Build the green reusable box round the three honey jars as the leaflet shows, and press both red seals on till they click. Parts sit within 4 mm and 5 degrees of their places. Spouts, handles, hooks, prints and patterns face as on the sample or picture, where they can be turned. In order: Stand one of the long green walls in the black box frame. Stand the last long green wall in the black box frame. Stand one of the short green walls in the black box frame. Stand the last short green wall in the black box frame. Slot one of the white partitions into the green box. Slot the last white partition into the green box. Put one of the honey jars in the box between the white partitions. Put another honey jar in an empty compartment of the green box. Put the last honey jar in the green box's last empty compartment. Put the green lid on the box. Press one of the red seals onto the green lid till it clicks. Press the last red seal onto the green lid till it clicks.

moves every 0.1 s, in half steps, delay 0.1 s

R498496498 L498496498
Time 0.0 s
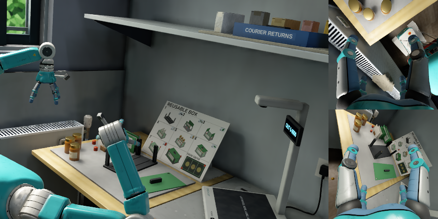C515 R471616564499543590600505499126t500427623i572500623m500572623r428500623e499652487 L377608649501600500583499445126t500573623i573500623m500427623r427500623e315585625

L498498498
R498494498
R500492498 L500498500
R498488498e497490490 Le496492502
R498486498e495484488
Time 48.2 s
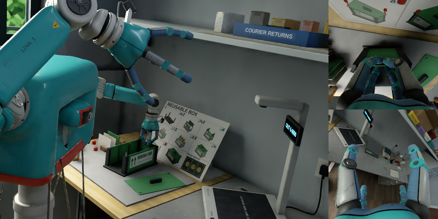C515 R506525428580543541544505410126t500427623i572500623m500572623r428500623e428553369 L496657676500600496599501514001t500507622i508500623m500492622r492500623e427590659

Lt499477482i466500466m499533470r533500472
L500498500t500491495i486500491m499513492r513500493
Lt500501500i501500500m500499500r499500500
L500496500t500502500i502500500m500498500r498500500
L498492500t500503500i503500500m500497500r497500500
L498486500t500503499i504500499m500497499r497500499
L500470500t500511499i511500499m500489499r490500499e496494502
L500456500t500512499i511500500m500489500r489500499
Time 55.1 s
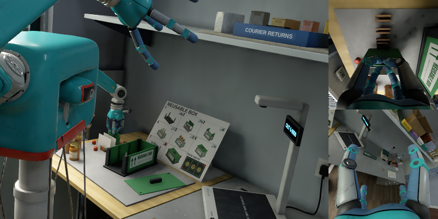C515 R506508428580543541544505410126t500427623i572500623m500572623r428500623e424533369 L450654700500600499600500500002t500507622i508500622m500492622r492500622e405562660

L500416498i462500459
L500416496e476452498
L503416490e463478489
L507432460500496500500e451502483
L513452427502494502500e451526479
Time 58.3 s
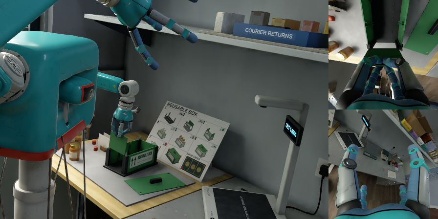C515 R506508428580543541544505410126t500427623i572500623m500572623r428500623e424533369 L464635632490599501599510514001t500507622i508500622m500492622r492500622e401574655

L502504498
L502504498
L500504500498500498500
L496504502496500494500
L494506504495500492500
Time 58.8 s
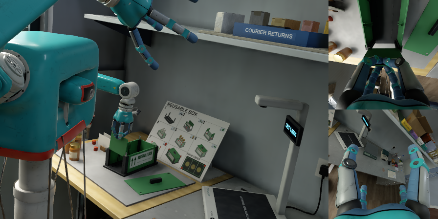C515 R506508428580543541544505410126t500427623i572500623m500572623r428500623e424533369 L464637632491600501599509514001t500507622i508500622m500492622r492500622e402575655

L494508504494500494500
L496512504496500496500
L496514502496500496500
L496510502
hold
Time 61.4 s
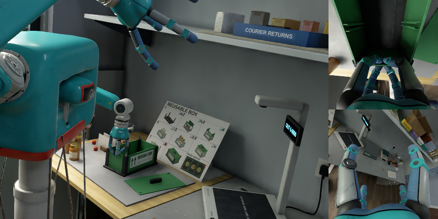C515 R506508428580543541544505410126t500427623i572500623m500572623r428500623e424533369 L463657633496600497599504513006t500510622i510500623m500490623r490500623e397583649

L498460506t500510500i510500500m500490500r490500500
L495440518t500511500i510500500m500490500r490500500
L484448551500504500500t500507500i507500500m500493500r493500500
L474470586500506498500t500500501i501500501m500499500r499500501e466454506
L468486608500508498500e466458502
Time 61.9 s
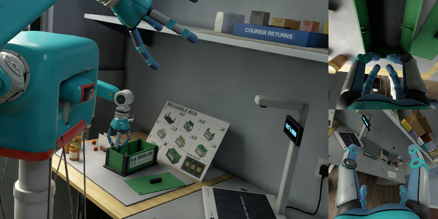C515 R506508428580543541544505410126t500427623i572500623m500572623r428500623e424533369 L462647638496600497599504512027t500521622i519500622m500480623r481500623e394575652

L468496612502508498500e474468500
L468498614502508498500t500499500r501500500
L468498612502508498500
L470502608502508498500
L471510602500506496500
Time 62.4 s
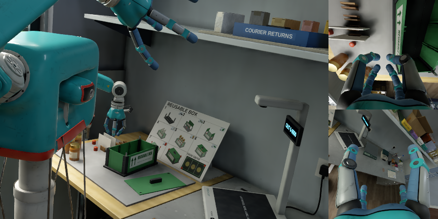C515 R506508428580543541544505410126t500427623i572500623m500572623r428500623e424533369 L453645669498600498600502505023t500518623i518500623m500482623r482500623e388566652

L476522589500506498500
L479532579502506498500
L482532563
L485528547502504498500
L492514526
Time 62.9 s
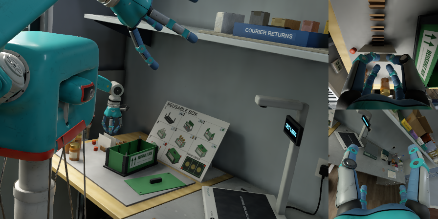C515 R506508428580543541544505410126t500427623i572500623m500572623r428500623e424533369 L446652692501600499600499501023t500518623i518500623m500482623r482500623e393569654

hold
hold
L500498500
hold
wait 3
L500512500
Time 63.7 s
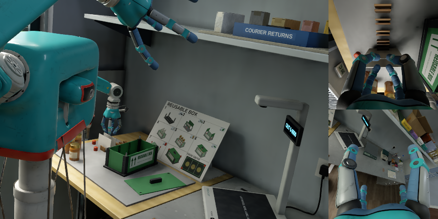C515 R506508428580543541544505410126t500427623i572500623m500572623r428500623e424533369 L446654696501600500600499499023t500518623i518500623m500482623r482500623e394570654

L498528500500498500500
L498530500
L500522500t500496500i496500500m500504500r505500500
L500512500t500495500i495500500r506500500
L500506500t500495500i495500500m500505500
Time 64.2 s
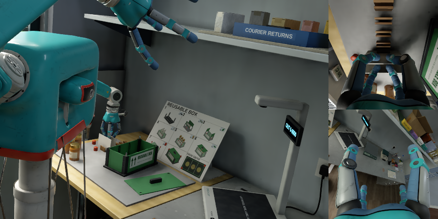C515 R506508428580543541544505410126t500427623i572500623m500572623r428500623e424533369 L445660696501600500600499500022t500518623i518500623m500482623r482500623e396574653

L500502500t500495500i494500500m500505500r506500500
Lt500495500i494500500m500505500r506500500
Lt500495500i494500500m500505500r506500500
Lt500495500i494500499m500505500r507500499
Lt500500499i498500499m500505500r501500499
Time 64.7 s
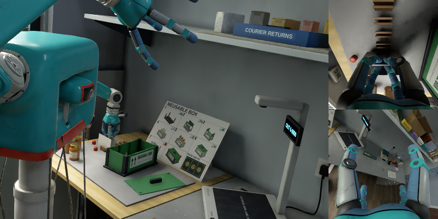C515 R506508428580543541544505410126t500427623i572500623m500572623r428500623e424533369 L446661695501600500600499500008t500510624i510500624m500489623r490500624e397575653

Lt500493496i489500494m500509495r512500493
L498494500t500480486i472500479m500526480r529500478
L500468500t500470476i461500462m500537463r540500461e490488501
L500438500t500469473i460500456m500538458r541500455e482468505
L502420500500500500500i461500457e479454509
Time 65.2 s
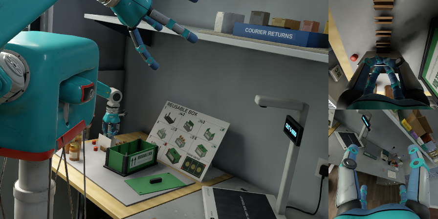C515 R506508428580543541544505410126t500427623i572500623m500572623r428500623e424533369 L445659695501600499600499500001t500507622i507500623m500492622r493500623e396573653

L502414500t500471474e479450509
L500414498r540500456e478452504
L502416494e478466498
L520428471500498502500e486502493
L538444446502494502500e495522492
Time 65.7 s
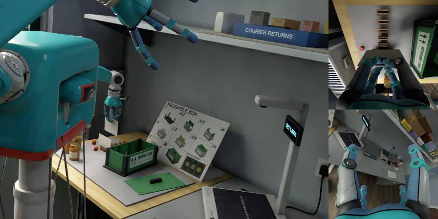C515 R506508428580543541544505410126t500427623i572500623m500572623r428500623e424533369 L446636695501600500600499500000t500506622i507500623m500493622r493500623e390561654

L555468426504492502500e506518498
L564488410504492504500e524512508
L569498405502490504500
L567500404502490504500
L567500406502490504500
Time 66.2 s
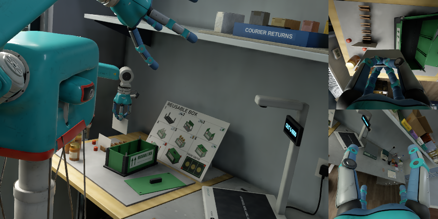C515 R506508428580543541544505410126t500427623i572500623m500572623r428500623e424533369 L461629674498600502600502507000t500506622i507500623m500493622r493500623e393566655

L564500410504490502500e561508518
L553502427502492502500e555504516
L540502445500494502500
L522502467500496500500
L509500487
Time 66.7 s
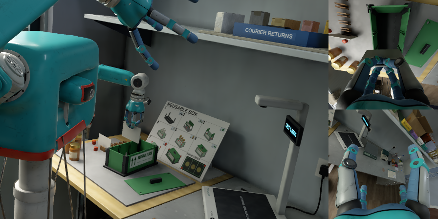C515 R506508428580543541544505410126t500427623i572500623m500572623r428500623e424533369 L476630653494600504599505514000t500506622i507500623m500493622r493500623e408568659

hold
hold
Lt500472475
hold
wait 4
L495502492498502504500
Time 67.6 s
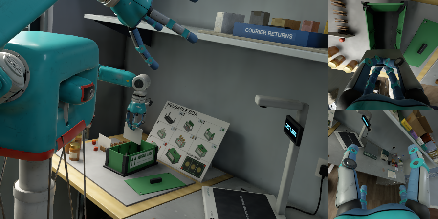C515 R506508428580543541544505410126t500427623i572500623m500572623r428500623e424533369 L478630651494600504599505515000t500506622i507500623m500493622r493500623e409569659

L489508483496502506500
L489514483496502506500t500472476m500538457
L491516485496502504500
L494516494
L498518498
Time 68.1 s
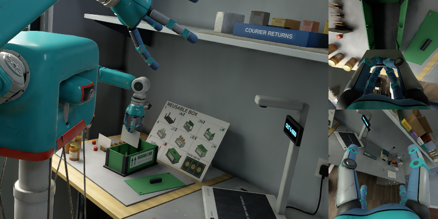C515 R506508428580543541544505410126t500427623i572500623m500572623r428500623e424533369 L475633647490600501599509513000t500506622i507500623m500493622r493500623e410570659

L500516500
L500512500
L498508500
L498506500
L502504498
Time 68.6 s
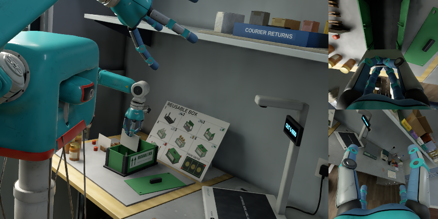C515 R506508428580543541544505410126t500427623i572500623m500572623r428500623e424533369 L475638647490600500599509513000t500506622i507500623m500493622r493500623e410572658

L504504498498500500500
L500504500496500498500
L496504502496500494500
L494506504496500494500
L494508504496500494500
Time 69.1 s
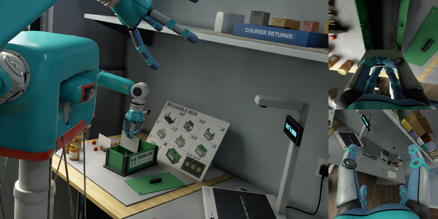C515 R506508428580543541544505410126t500427623i572500623m500572623r428500623e424533369 L475640647492600498599508513000t500506622i507500623m500493622r493500623e409573657

L496512504496500494500
L496514504496500496500
L496510502
hold
hold
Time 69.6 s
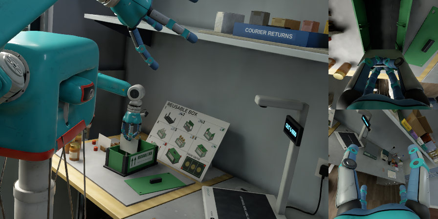C515 R506508428580543541544505410126t500427623i572500623m500572623r428500623e424533369 L474643648497600495599504513000t500506622i507500623m500493622r493500623e405574656

hold
L500514500
L500532500
L500540500
L500538502
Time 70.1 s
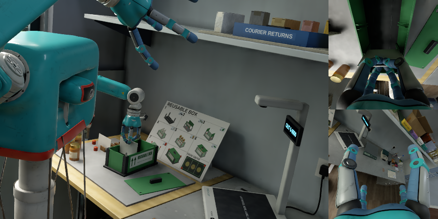C515 R506508428580543541544505410126t500427623i572500623m500572623r428500623e424533369 L474648648496600495599504513000t500506622i507500623m500493622r493500623e406576655

L500538500t500473477m500538456r540500457
L500536500
L500530500
L500520500
L498510500
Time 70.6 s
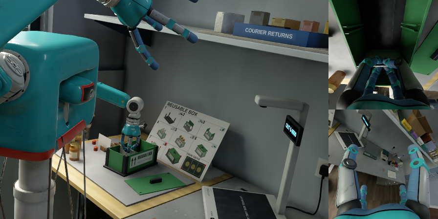C515 R506508428580543541544505410126t500427623i572500623m500572623r428500623e424533369 L474658648496600495599504513000t500506622i507500623m500493622r493500623e407581653

hold
hold
hold
hold
hold
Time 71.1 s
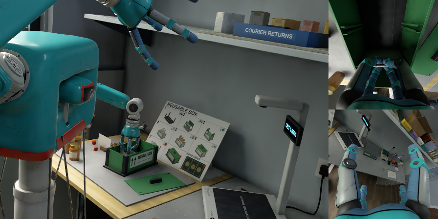C515 R506508428580543541544505410126t500427623i572500623m500572623r428500623e424533369 L474659648497600496599504513000t500506622i507500623m500493622r493500623e407582653

hold
L500498500t500485490i475500482m500525481r525500482
Lt500501500i499500500m500501500r501500500
L500496502t500501500i501500500m500499500r499500500
Lt500502500i503500500m500497500r498500500
L500492500t500503499i503500499m500497499r497500499
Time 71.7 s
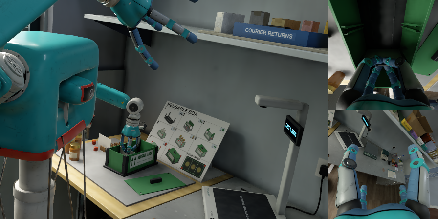C515 R506508428580543541544505410126t500427623i572500623m500572623r428500623e424533369 L474658648497600495599504513005t500509623i509500623m500490623r491500624e408582653

L500484500t500508500i509500500m500492500r491500499
L496458502t500512500i512500500m500489500r488500499e490484505
L489434511500502500500t500509500i509500500
L465442540500504498500t500504500i505500500m500495500r495500500
L443464570502506498500i499500500m500500501r500500501
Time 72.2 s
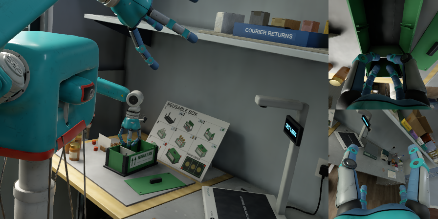C515 R506508428580543541544505410126t500427623i572500623m500572623r428500623e424533369 L473648650497600496599503512027t500520622i519500623m500480623r480500623e405578654

L428482589502508498500t500494499i490500497m500510497r510500497
L423494595502510498500t500498500i498500500m500502500r502500500
L425502593502508498500t500494498i491500496m500510496r510500496
L428508589502508498500t500501501i504500501m500497501r497500501
L436522580502508498500e477506486
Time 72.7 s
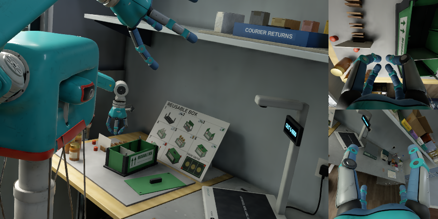C515 R506508428580543541544505410126t500427623i572500623m500572623r428500623e424533369 L453646674499600498600501505016t500516621i513500621m500486621r486500621e391566654

L445534568502506498500m500495502r495500502
L456536555502504498500i503500502
L467530542502504498500i501500501
L480516523
hold
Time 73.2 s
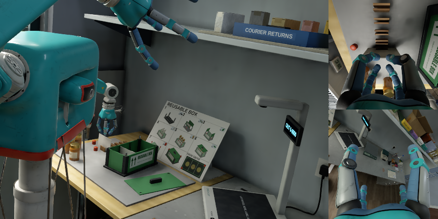C515 R506508428580543541544505410126t500427623i572500623m500572623r428500623e424533369 L440654690501600499600499500022t500518623i519500623m500482623r482500623e388569651

L500498500
hold
hold
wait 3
L500512500
L500526500
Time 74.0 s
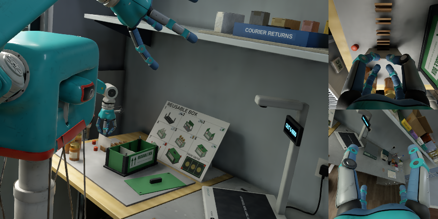C515 R506508428580543541544505410126t500427623i572500623m500572623r428500623e424533369 L440655690501600500600499500022t500518623i519500623m500482623r482500623e388570651

L500528500
L500522500t500497500i496500500m500503500r503500500
L500514500t500496500i495500500m500504500r504500500
L498506500t500496500i495500500m500504500r504500500
Lt500496500i495500500m500504500r504500500
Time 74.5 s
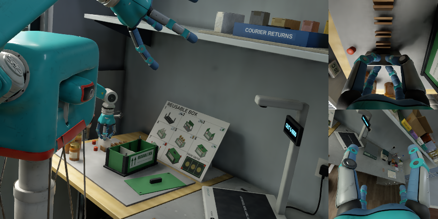C515 R506508428580543541544505410126t500427623i572500623m500572623r428500623e424533369 L440661690501600500600499500017t500515623i515500623m500484623r484500623e390573650

Lt500496500i495500500m500504500r504500500
Lt500496500i495500500m500505500r505500500
Lt500496500i494500499m500505500r505500500
Lt500496500i494500499m500505500r505500500
Lt500499500i498500499m500501499r501500499
L500494500t500488492i481500487m500519487r519500487
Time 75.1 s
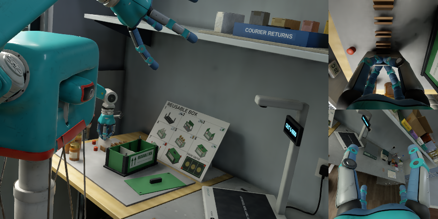C515 R506508428580543541544505410126t500427623i572500623m500572623r428500623e424533369 L440661690501600500600499500006t500509623i509500624m500490624r490500624e390574650

L500470500t500477482i467500471m500533471r533500471
L500440500t500471473i461500456m500539458r539500458
L500424500t500472475i462500459m500538460r538500460
L502418500t500473476r537500461e482458505
L500416498t500474477e478474496
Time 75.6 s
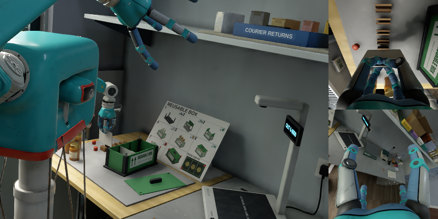C515 R506508428580543541544505410126t500427623i572500623m500572623r428500623e424533369 L440651690501600500600499500001t500506621i507500622m500492622r493500621e387567652

L504418496e479498489
L523426488498498500500e495524490
L548440475498496500500e516532499
L575466463498492498500e535526510
L594488452496490498500
